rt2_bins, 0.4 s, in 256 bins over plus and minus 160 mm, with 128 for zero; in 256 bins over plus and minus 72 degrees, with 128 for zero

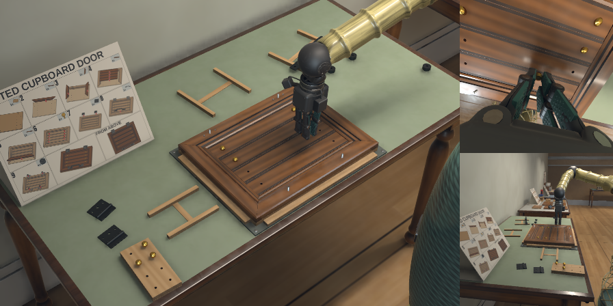R 562 -354 104, 0 2 -100, -47 -88 -2, 13. Base. Camera 200 982 1361, 29 -65 -70, -91 -41 1

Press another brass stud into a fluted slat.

0 109 72 119 128 128 128 240 128 128 128
